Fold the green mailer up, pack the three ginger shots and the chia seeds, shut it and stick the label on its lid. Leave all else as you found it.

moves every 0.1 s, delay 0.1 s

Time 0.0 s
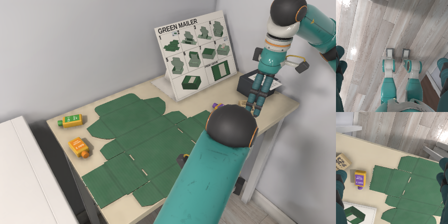C539 R566598392500600500447500415126t500425646i512574647m488574647e625574422 L523618318500600500552500585126t500575645i512426647m488426647e495591256

hold
R500497500 L500497500
R500490500e501490499 L500490500e501493501
R501481499e502482498 L500481500e503486501
R501474499500500501500e501477497 L501474500501500501500e503480501
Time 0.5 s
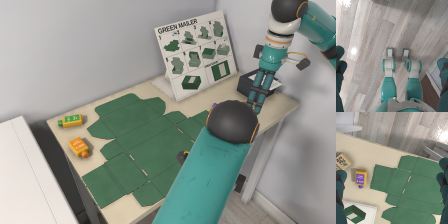C539 R566595392500600500447500415126t500425646i512574647m488574647e625572421 L523615318500600500552500585126t500575645i512426647m488426647e495589257

R500476500e500480497 L501477500e503481501
R500481500e500483498 L500481500e503484500
R500482500e501481498 L499481500e503482499
R500481500501500500500e502480498 L500481500e503480498
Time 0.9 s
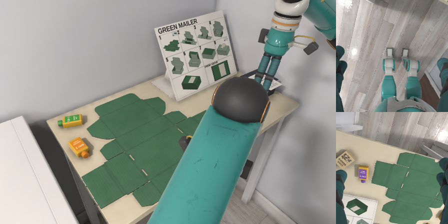C539 R566585392499600500447500415126t500425646i512574647m488574647e625563420 L523605318499600501552500585126t500575645i512426647m488426647e496581257

R500482500e501482498 L501483500e503482498
R499486500500500500500e501484498 L500486500e504483498
R499494501499500499500e503487499 L499493500499500499500e503489496
L499500500
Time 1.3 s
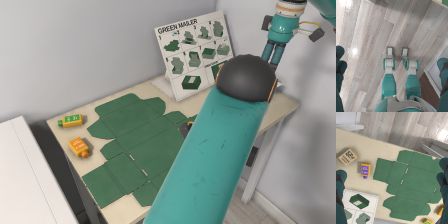C539 R566578392499600500447500415126t500425646i512574647m488574647e626555419 L524598318499600500552500585126t500575645i512426647m488426647e498573256

R499502500
R500501500
hold
hold
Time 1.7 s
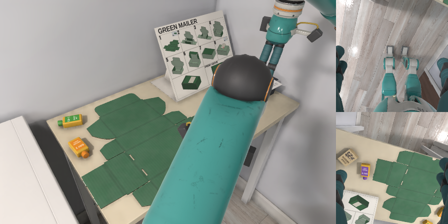C539 R566578392500600500447500415126t500425646i512574647m488574647e626554419 L523598318500600500552500585126t500575645i512426647m488426647e498572256

B502502497
B509507491
B518513482
B528519473
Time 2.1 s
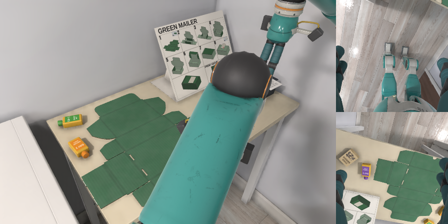C539 R566578393500600500445500416126t500425646i512574647m488574647e626554419 L522598319500600500554500584126t500575645i512426647m488426647e496572257

B535525466
B540529461
B545531456
B547532454
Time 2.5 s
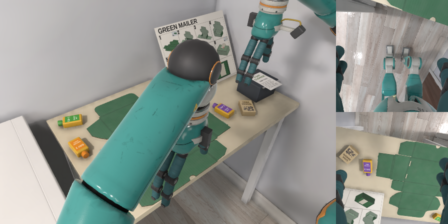C539 R559578398500600500438500422126t500425646i512574647m488574647e622554418 L509598328500600500561500579126t500575645i512426647m488426647e477572269

B546531454
B544530456
B540528460
B535524465
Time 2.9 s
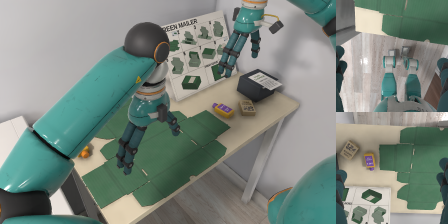C539 R550578407500600500427500432126t500425646i512574647m488574647e616554417 L490598345500600500573500569126t500575645i512426647m488426647e452572290

B528519472
B519514481
B510508490
hold
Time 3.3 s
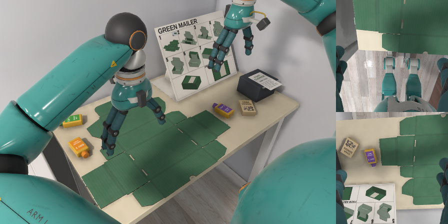C539 R546578412500600500422500438126t500425646i512574647m488574647e613554417 L481598355500600499578500563126t500575645i512426647m488426647e438572304

hold
hold
hold
hold
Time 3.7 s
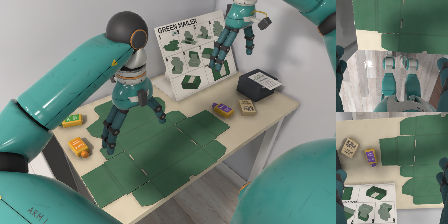C539 R547578412500600500422500438126t500425646i512574647m488574647e613554417 L482598355500600500578500563126t500575645i512426647m488426647e437572305

hold
hold
hold
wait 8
R498506500501495500500t500504500i500496500m500496500e501498499 L504503501502493500500t500496500i500504500m500504500e499496498
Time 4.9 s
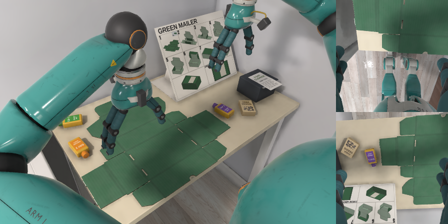C539 R547578412500600500422500438126t500425646i512574647m488574647e613554417 L482598355500600500578500563126t500575645i512426647m488426647e437572305

R496513501503489499500t500512500i500488500m500488500e502497499 L508506503503486500500t500488500i500512500m500512500e498490496
R496515501503487499500e502496498 L510507503503484499500t500488500i500512500m500512500e499485495
R496514500503487499500t500510499i500490499m500490499e503495498 L510506503504483499500t500490500i500511500m500511500e499485495
R496515500503487499500t500507499i500489499m500489499e502495498 L510507503504483499500t500493500i500511500m500511500e499486495
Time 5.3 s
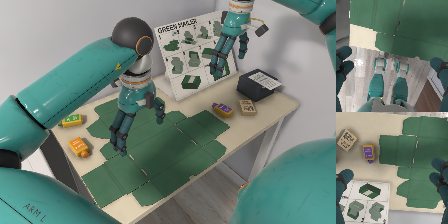C539 R545583412501600503432503427109t500436646i512562647m488562647e613553416 L485601356500600504564497577108t500563646i512438647m488438647e437568304

R496515501503488499500t500506500i500489500m500489500e502496499 L509507503504484499500t500495500i500511500m500511500e500488498
R496515501503488499500t500506500i500488500m500488500e501500500 L509507503504484499500t500495500i500511500m500511500e501492500
R496515501503487499500t500506500i500487496m500487496 L509507503504483499500t500494500i500511500m500511500
R496515500503487499500t500508500i500488493m500488493 L510507503504483499500t500492500i500510500m500510500
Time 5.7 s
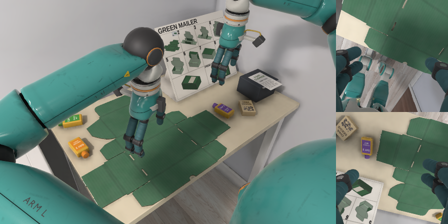C539 R543590412502600509447508416087t500444646i512549646m488549646e614551416 L489604358499600510543492590088t500556646i512451647m488451647e437563303

R496514500503488499500t500508500i500486485m500486485 L510506504504484500500t500492500i500504500m500504500
R497515500503488499500t500509498i500495493m500495493 L510506504504484500500t500491500i500503500m500503500
R497515501503487499500t500509494i500496493m500496493 L510507503503484499500t500498500i500501500m500501500
R496515501503487499500t500509491i500498496m500498496 L510507503503484499500t500494500i500509499m500509499
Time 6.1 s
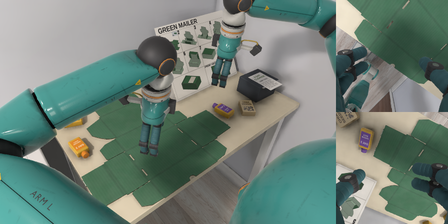C539 R542596413501599513464513408063t500454644i512534635m488534635e613554417 L493607360496599515519486597072t500547646i512458647m488458647e438564305

R496515501503488499500t500509488 L510507503504484499500t500500499i500501500m500501500
R496514500503488499500t500505493 L509507503504483500500t500497499
R496514500503487499500t500503495 L510507503504483500500t500498499i500497500m500497500
R496515501503487499500t500502497 L510507503504484499500t500497500
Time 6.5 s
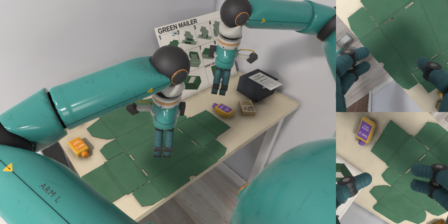C539 R540603413500598518483518403050t500465633i512532631m488532631e612556417 L497610362492598519494481598067t500544645i512460647m488460647e440564309

R496515501503488499500t500502502i500498499m500498499 L510507504504484499500
R496515501503488499500t500499502i500501500m500501500 L510507503503483499500
R496515501503487499500t500501500i500499500m500499500 L510507503503483499500
R497515500503487499500t500501496i500501500m500501500 L510507504504484500500
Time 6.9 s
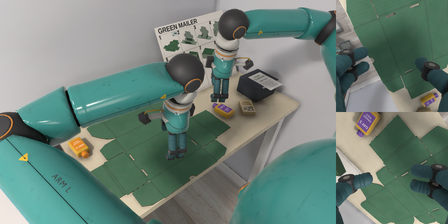C539 R538609413498597522502522403049t500466633i512531630m488531630e611559418 L502613363488597522470476592065t500542645i512459647m488459647e443565314

R497514500503488499500t500501497 L509507504504484500500
R496515501503488499500i500501500m500501500 L509508503504483500500
R496515501503487499500 L509511503503484499500
R496515501503487500500e501503500 L506519504502489499500e507507508
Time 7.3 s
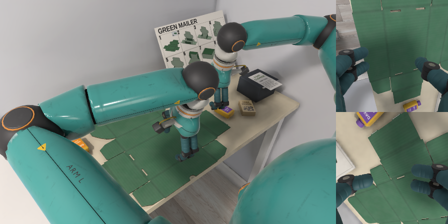C539 R537616414495596526520527406048t500467630i512532630m488532630e611562419 L506616365482596524448470580065t500542645i512459647m488459647e448566319

R496515501503488499500 L502528505502493500500
R496514501503488499500 L499538505
R497514500502488499500e501510501 L497542505
R498508500502492500500e502510501 L498527504
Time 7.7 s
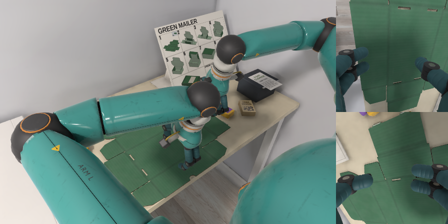C539 R535622414491595529538530413048t500467630i512532630m488532630e611564419 L506630367480595524441469574065t500542645i512459647m488459647e450572322

Re500503500 L499509501
R500500500500500500500
R500500500
L500503500
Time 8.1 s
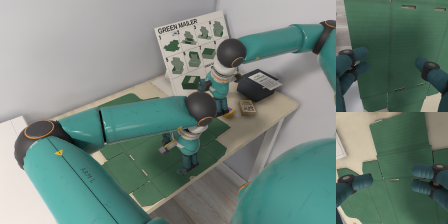C539 R534624414490595529542531415048t500467630i512532630m488532630e611566419 L506634368480595524441469575065t500542645i512459647m488459647e450576322

L501513499
L502523498
L502521499
L501513500
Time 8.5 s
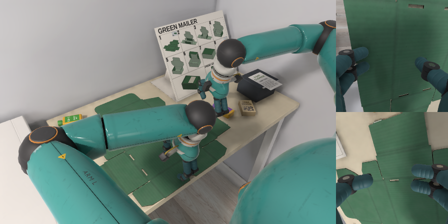C539 R535624414490595529542531415048t500467630i512532630m488532630e611567419 L506641367480595524441469575065t500542645i512459647m488459647e450580322

L500508500
L500507500
L500505500
L500504500500499500500
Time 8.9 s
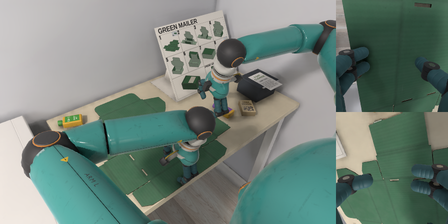C539 R535624414490595529542531415048t500467630i512532630m488532630e611566419 L506644367481595524441469575065t500542645i512460646m488460646e450583322

hold
Li500498501m500498501
L500502501
L501499499i500497501m500497501
L502497497
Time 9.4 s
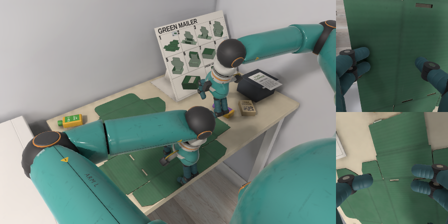C539 R535624414490595529542531415048t500467630i512532630m488532630e611567419 L506644367481595524441470574064t500542645i512460646m488460646e450583322

L504496494
L506497492m500499500
L506499492i500501500m500501500
L506501492
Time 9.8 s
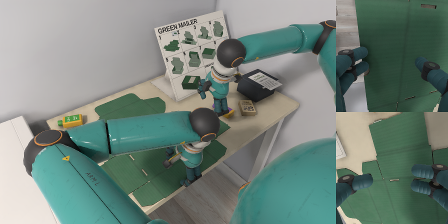C539 R535624414490595529542531415048t500467630i512532630m488532630e611567419 L508643365480595524441469574066t500542645i512458647m488458647e451583323

L506504492
L505505494
L501504498
L498502502
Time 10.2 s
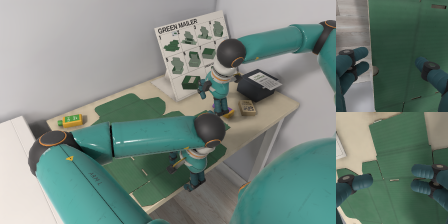C539 R535624414490595529542531415048t500467630i512532630m488532630e611567419 L511644362480595524441469574066t500542645i512459647m488459647e452584324

L496500505
L496500506
L496500506
L496500506
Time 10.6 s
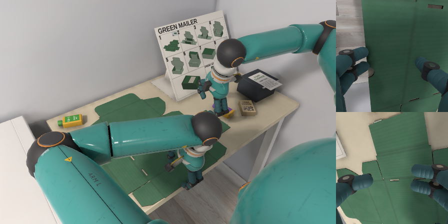C539 R534624414490595529542531415048t500467630i512532630m488532630e611567419 L509645364480595524441469574066t500542645i512459647m488459647e451584323

L496500506
L495500506
L494501507i500503499
L494498508i500506499m500505499e497494499
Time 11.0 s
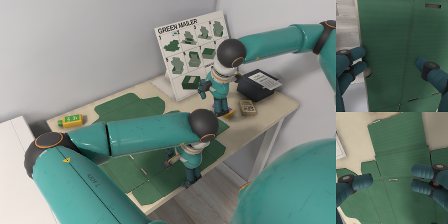C539 R535624414490595529542531415048t500467630i512532630m488532630e611567419 L508644365481595523441470575071t500542645i512454647m488454647e451584323

L496481505i500508499m500508499e497485500
L497462504i500511500m500511499e497475500
L495457508501500499500i500503500m500503500
L488462517500500498500i500500501
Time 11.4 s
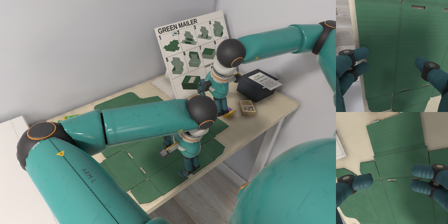C539 R534624414490595529542531415048t500467630i512532630m488532630e611567419 L506634367481595524441469574064t500542645i512461646m488461646e450578322

L479477529500501494500i500498501m500498501
L473491539501501490500
L469500543501501488500i500499500
R500500497 L469502545501501488500
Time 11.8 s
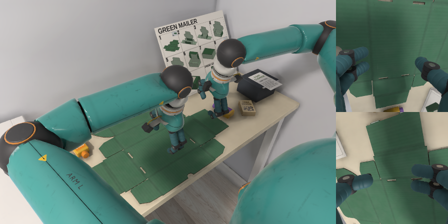C539 R534624414490595529542531415048t500467630i512532630m488532630e611567419 L496625381492596525438475575066t500542645i512459647m488459647e446573318

R498501481 L469503545501501488500
R496503464 L471504545501501488500
R495503457 L475509544499502488500
R495503459 L480513543497502488500
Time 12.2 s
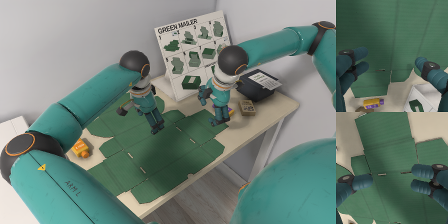C539 R534624403490595530542531415048t500467630i512532630m488532630e607567420 L483627400510596525436487576066t500542645i512459647m488459647e445579317

R496503467 L486514536497502491500
R497502475 L490512528498502493500
R498502479 L492510524498502495500
R498502479e480499498 L493510523498502495500
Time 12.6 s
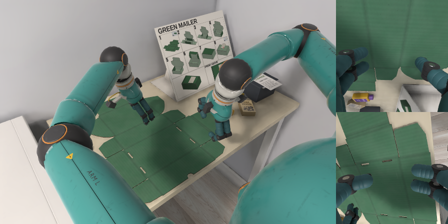C539 R532625390489595530542531415048t500467630i512532630m488532630e596569420 L477632414525595520437500578066t500542645i512459647m488459647e455582327

R494506477 L495508517498501496500
R489513473
R483521474
R477528479 L499500500
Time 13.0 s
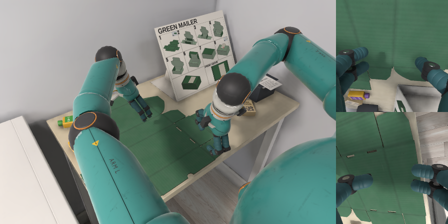C539 R529630379490595529542531415048t500467630i512532630m488532630e585571419 L475635419530594518439504579066t500542645i512459647m488459647e466582335

R481524487
R491512495
hold
hold
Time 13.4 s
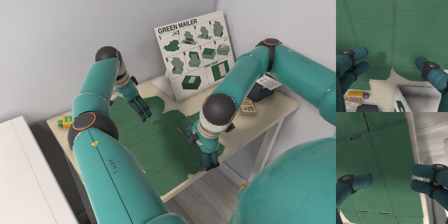C539 R523638374490595529542531415048t500467630i512532630m488532630e574579416 L475635420529594518439504579066t500542645i512459647m488459647e466582335

hold
R499516498500492500500 L502519497500501500500
R498531497500486500500 L504534494
R499528498500490500500e503514500 L504530495
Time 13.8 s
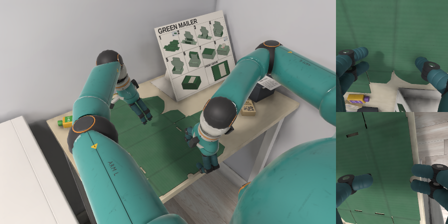C539 R523642374488595529549531418048t500467630i512532630m488532630e574580416 L476640418529594518439504579066t500542645i512459647m488459647e465584334

R500515500 L501515498
R500509500 L500509499
R500508500 L500507500
L500507500
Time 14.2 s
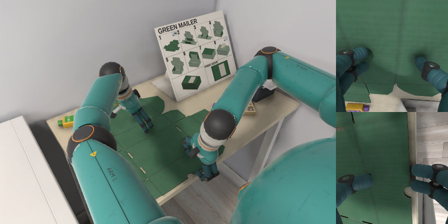C539 R522649373486595528553531421048t500467630i512532630m488532630e575585416 L476646418529594518439504579066t500542645i512459646m488459647e464589333

R500502500 L500507500500500500500
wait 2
R500502500m500501501 Li500500501
R499503501
R499503501
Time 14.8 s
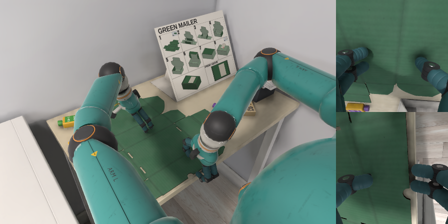C539 R522650373486595528553531421048t500467630i512532630m488531630e575586416 L476646418530594518439504579066t500542645i512459646m488459647e465589333

Rm500502502 Li500500502
hold
hold
R499502504500504500500m500503503 L500508501
R498502506500509500500i500501501 L500509501
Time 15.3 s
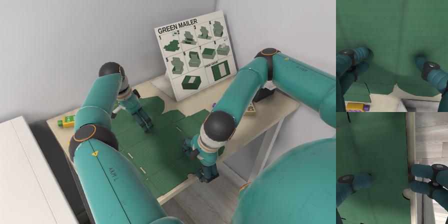C539 R522650373486595527553531421047t500467630i512532630m488531629e575586416 L476646418530594517439505579066t500542645i512459646m488459647e465589333

R497502507501510500500m500503503
R497503507501509500500
R496503508
R495503508501503501500i500499500m500499503
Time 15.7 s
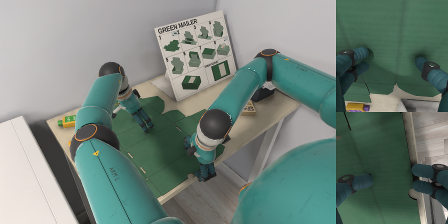C539 R522650375490595528544530415050t500467630i512533631m488534630e575587416 L476646418530594517439505579066t500542645i512459646m488459647e465589334

R496501507498502504500
R497498507495501508500m500495503
R498496507494501512500m500494502 Li500498502
R498495506494500514500i500498499m500491500 Lt500500501
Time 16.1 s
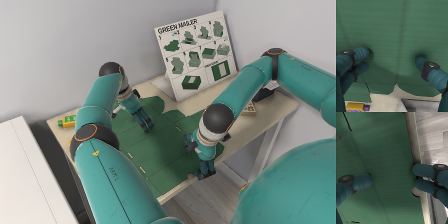C539 R522649376483596522540527413053t500467630i512534632m488539633e580587417 L476646418530594517439505579065t500542645i512460646m488459647e465589334

R497493506495495513500i500497498m500490498e534494505
R495492506496490510500m500488497 Li500497501
R493491506498486506500i500496499m500488496 L500510500t500499500i500496501
R493490506500485503500m500488496 Li500495501
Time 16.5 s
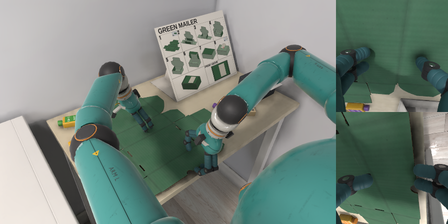C539 R521647376468594512544526414052t500467630i512534630m488538634e594585420 L476646418530594517439505579066t500543646i512462647m488459647e465589334

R493489506501485501500i500495500m500488495 Li500494501
R493490505501485501500i500494500 Lt500498499
R493490504501487500500i500492499m500496498 Li500492502
R495490504501490499500i500489498m500504501
